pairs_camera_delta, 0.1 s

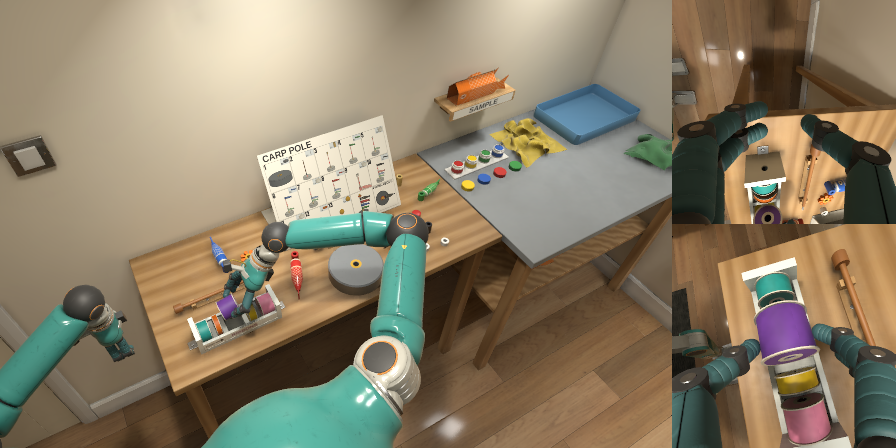R -259 201 1246, -52 73 44, -30 -64 70, 59, tips 0 -31 145, 12 34 149, -12 57 147. L -501 274 1151, -7 51 86, -48 -77 42, 31, tips 0 25 145, 12 -23 146, -12 -23 147. Base. Camera 1151, 0 -68 -73

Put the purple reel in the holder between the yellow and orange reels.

R: position x=+0 y=+16 z=+18 rotation rx=+0.1 ry=+0.2 rz=+0.5 grip=-15 thumb thumb_x=+0 thumb_y=+13 thumb_z=-3 index index_x=+0 index_y=-18 index_z=-4 middle middle_x=+0 middle_y=+0 middle_z=+0 | L: position x=+0 y=+0 z=+0 grip=+1 thumb thumb_x=+0 thumb_y=+0 thumb_z=+0 index index_x=+0 index_y=+0 index_z=+0 middle middle_x=+0 middle_y=+0 middle_z=+0 | base forward=+0 left=+0 turn_left=+0.0
